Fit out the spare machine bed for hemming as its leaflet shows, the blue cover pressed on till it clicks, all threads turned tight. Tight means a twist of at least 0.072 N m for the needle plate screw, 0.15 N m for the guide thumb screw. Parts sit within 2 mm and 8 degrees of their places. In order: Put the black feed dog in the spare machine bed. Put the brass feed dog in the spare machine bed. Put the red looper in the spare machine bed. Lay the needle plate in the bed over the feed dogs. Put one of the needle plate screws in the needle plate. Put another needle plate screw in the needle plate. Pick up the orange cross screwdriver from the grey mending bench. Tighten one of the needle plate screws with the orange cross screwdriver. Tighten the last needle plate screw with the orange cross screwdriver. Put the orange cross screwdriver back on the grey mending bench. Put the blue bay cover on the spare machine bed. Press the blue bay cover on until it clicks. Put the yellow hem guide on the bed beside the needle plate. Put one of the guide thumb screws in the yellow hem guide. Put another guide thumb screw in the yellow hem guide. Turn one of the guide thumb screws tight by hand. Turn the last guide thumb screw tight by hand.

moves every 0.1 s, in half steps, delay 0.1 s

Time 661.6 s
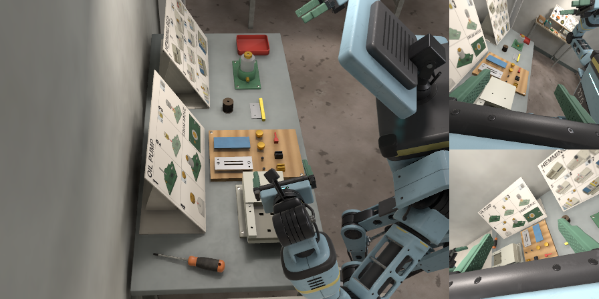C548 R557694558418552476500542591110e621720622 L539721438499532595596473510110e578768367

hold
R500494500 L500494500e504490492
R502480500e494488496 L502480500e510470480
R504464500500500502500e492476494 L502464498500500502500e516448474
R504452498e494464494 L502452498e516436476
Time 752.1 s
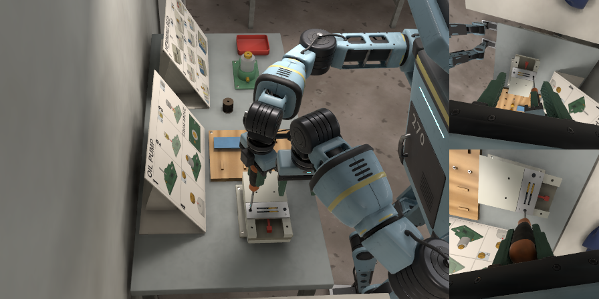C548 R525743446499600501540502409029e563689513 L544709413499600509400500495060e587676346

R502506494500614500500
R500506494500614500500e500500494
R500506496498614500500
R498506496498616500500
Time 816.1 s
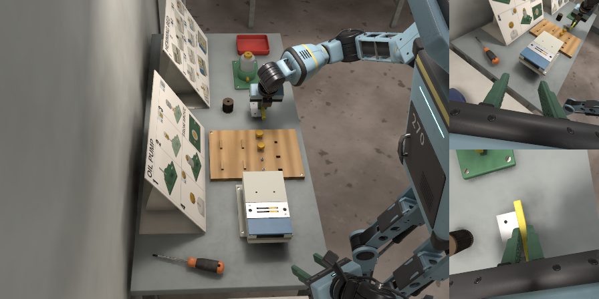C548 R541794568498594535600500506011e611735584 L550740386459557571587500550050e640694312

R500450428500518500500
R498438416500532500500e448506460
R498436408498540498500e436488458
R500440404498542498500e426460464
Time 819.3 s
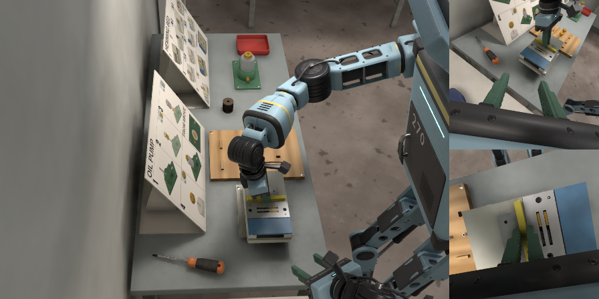C548 R537776454534594504507502400011e566714512 L550740386459557571587500550050e640694312

R500504500500500502500
R500500500500500500500
hold
R500500500500500502500
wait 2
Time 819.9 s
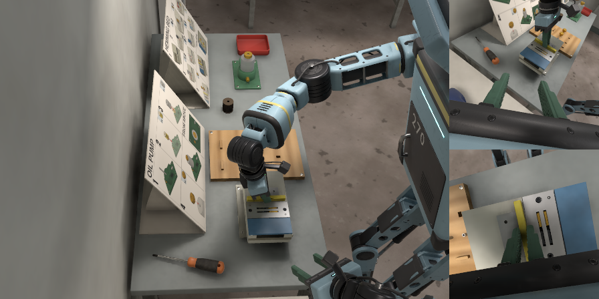C548 R537776454535594504506502400011e566714512 L550740386459557571587500550050e640694313

hold
R500500500500500502519
hold
hold
hold
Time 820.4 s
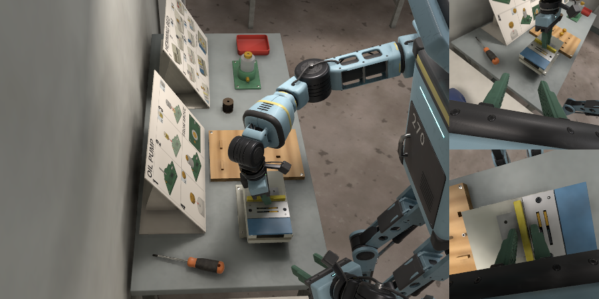C548 R537776454534594504506502400030e566714513 L550740386459557571587500550050e640694313

hold
R500488500
R500474502
R502470508500500498500
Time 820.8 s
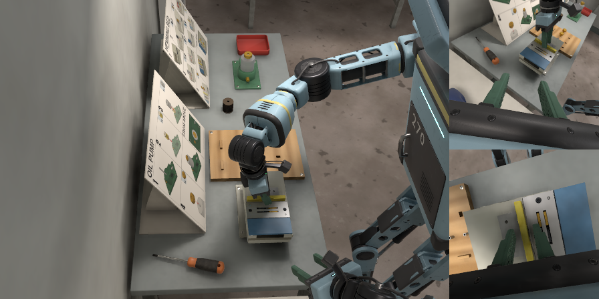C548 R537774454534594504506502400030e566713513 L550740386459557571587500550050e640694313

R504478518500496494512
R504486536502472490500
R504492552502442490500
R506496560504428490500e496482508
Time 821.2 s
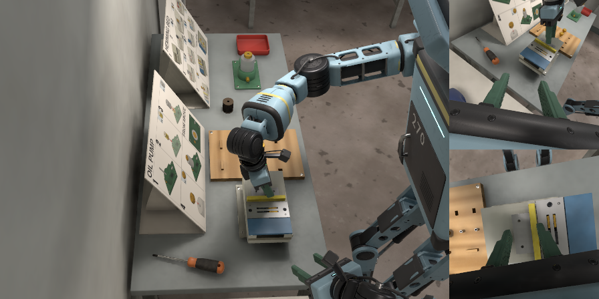C548 R537770460537592510521502402042e565711515 L550740386459557571587500550050e640694312

R506498566506426490500e494468512
R504498568506426490500e492458516
R502498568508424490500e492450520
R500500568510424490500e492458524
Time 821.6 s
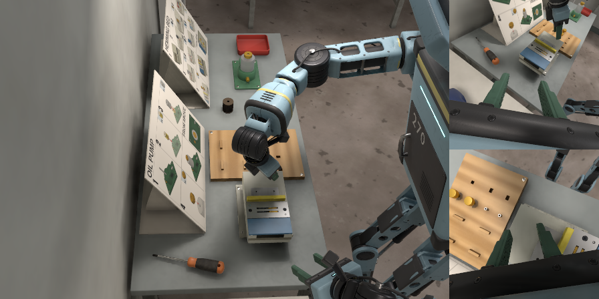C548 R538769475532589534571501429042e564705518 L550740386459557571587500550050e640694313

R500498568512426492500e496470532
R498498566512426496500e500474538
R496498564512426498500e502472542
R496502564512426498500e504474548
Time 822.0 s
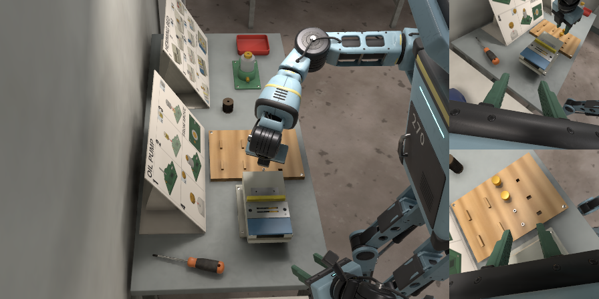C548 R538768490510584554598501479042e563697525 L550740386459557571587500550050e640694312

R494504562514426498500e506474550
R494506560514426502500e508474552
R494514556512426504500
R494518552512426506500
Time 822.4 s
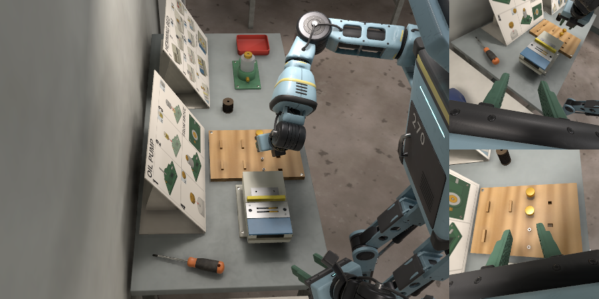C548 R537770503477578559594500535042e564692536 L550740386459557571587500550050e640694313

R494522550512426508500
R494526546510426508500e526510582
R494528542508426508500e542540606
R494528536506426510500e560554620
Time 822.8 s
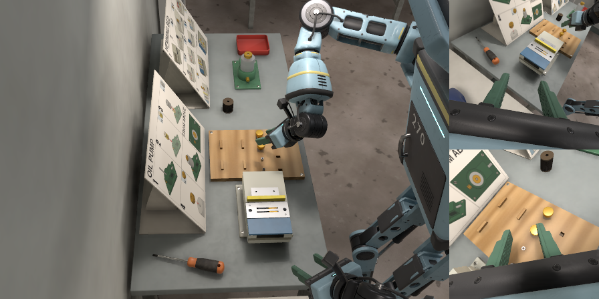C548 R535775514444571542560499580042e569690551 L550740386459557571587500550050e640694313

R494522526502426512500e580552622
R496518514500426508500e594546616
R498512504500430506500e592532598
R498506500500454506500e558514556
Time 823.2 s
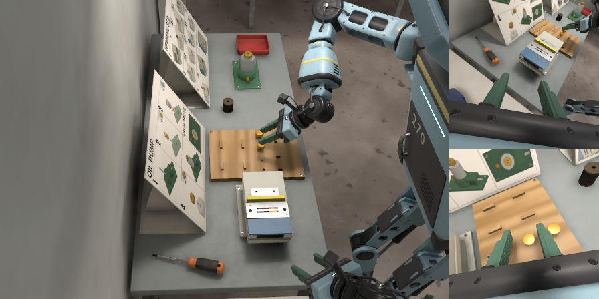C548 R535780518426567507508499600042e585701577 L550740386459557571587500550050e640694313

R498502500500482504500
hold
R498502500
hold
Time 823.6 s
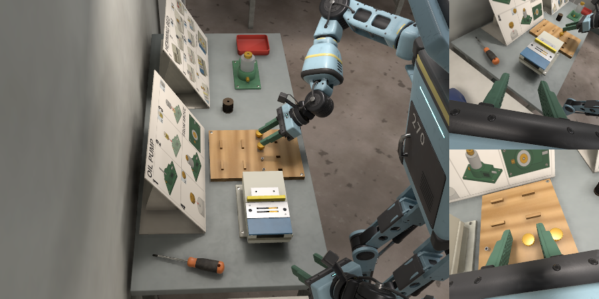C548 R535781518425566496494499600042e592703584 L550740386459557571587500550050e640694312

hold
R498500500
R496500500
hold
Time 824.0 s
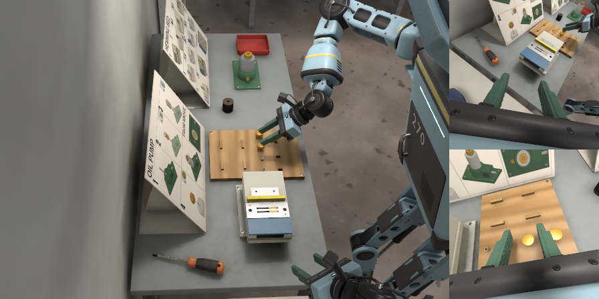C548 R535781518425566496494499600042e592703584 L550740386459557571587500550050e640694313

hold
hold
R498522502
R496544502498500500500
R498548502
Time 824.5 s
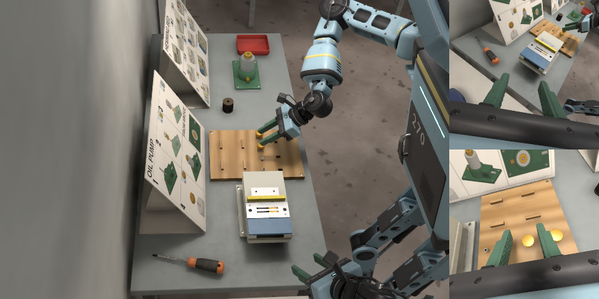C548 R534782518425566496494499600042e592704583 L550740386459557571587500550050e640694313

R500536502
R500518500
hold
R500500500
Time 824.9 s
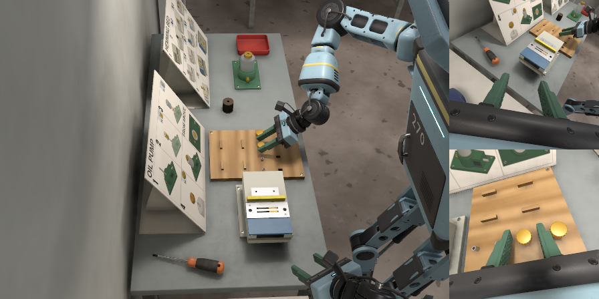C548 R534790519425566496494500600042e591708582 L550740386459557571587500550050e640694313

R500500500500500500460
R500500500500500500460
R500500500500500500468
hold
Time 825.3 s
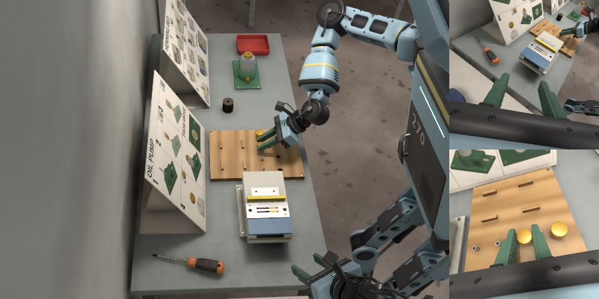C548 R534790519425566496494500600024e591708582 L550740386459557571587500550050e640694313

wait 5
R502500500
hold
hold
R500488500
R500474496
R498458482
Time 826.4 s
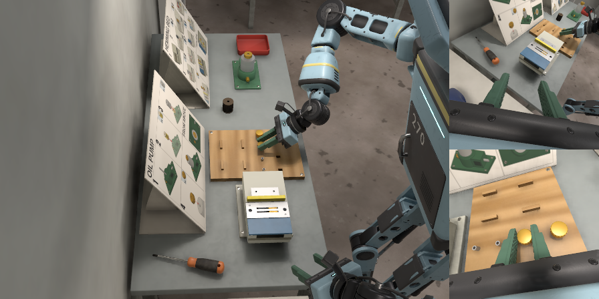C548 R534789519425566496494500600023e591708582 L550740386459557571587500550050e640694313

R496450464
R494438444
R492432430e456468460
R490436420502500500500
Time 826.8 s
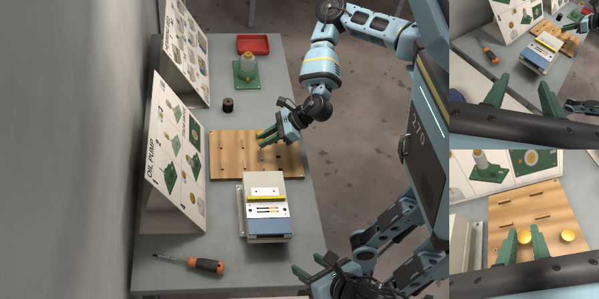C548 R533778511425566496494500600023e588704580 L550740386459557571587500550050e640694313

R488448412
R488464404
R488478398
R488490396500498500500
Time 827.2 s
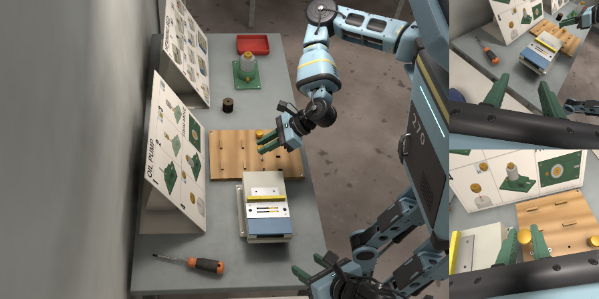C548 R531767492425566496494499600023e576699565 L550740386459557571587500550050e640694313

R488498396e458506402
R488500402
R488500410
R492510440
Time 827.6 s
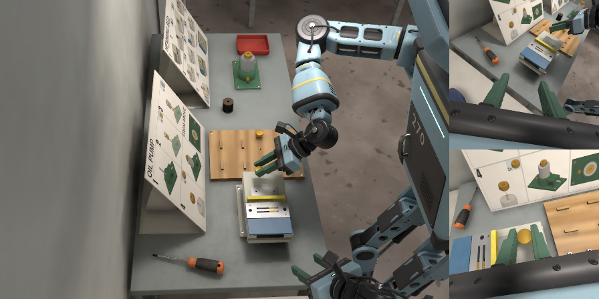C548 R528766469425566496494499600023e567701544 L550740386459557571587500550050e640694313

R498520472
R500516492
R500506498500500500500
hold
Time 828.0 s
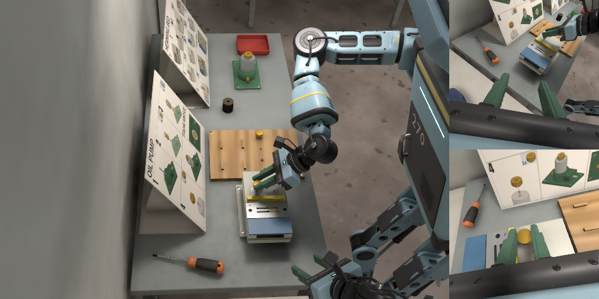C548 R527769461425566496493499600023e565704536 L550740386459557571587500550050e640694312

hold
hold
R500502502502500500500
R500506502
R500508500
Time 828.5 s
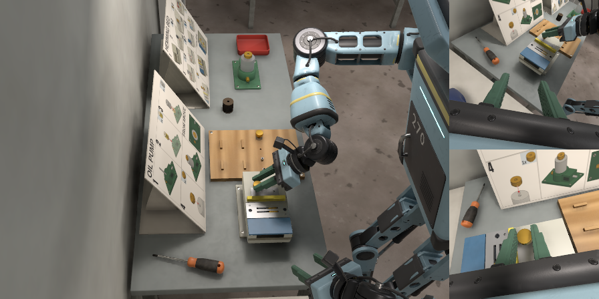C548 R527769461425566496494498600023e565704535 L550740386459557571587500550050e640694312

R500510500500502500500
R500508500
R500508500
R500510500
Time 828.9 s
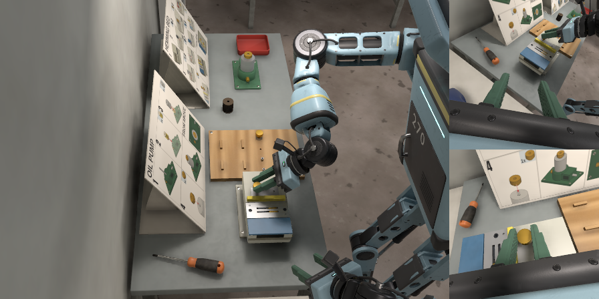C548 R527770461424565497495498600023e565705535 L550740386459557571587500550050e640694313

R500500500
hold
hold
hold
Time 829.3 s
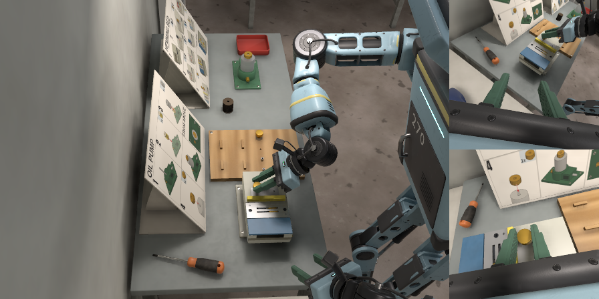C548 R527770461425566497494498600023e565705535 L550740386459557571587500550050e640694313

hold
hold
R500498500
R500494500
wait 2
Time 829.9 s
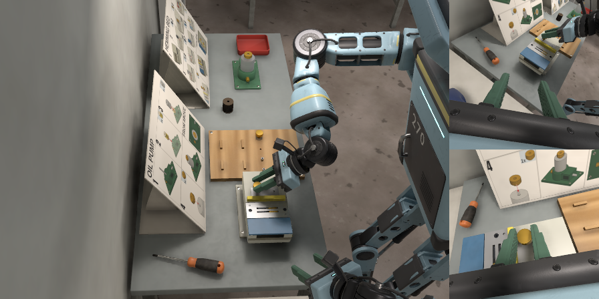C548 R527770461425566497494498600023e565705535 L550740386459557571587500550050e640694312

hold
R498502500
R498504500
R498506500
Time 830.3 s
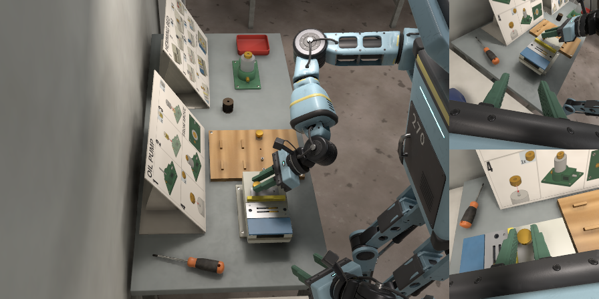C548 R527769461425566497494498600023e565705535 L550740386459557571587500550050e640694313

R500508500
R500508500
hold
hold
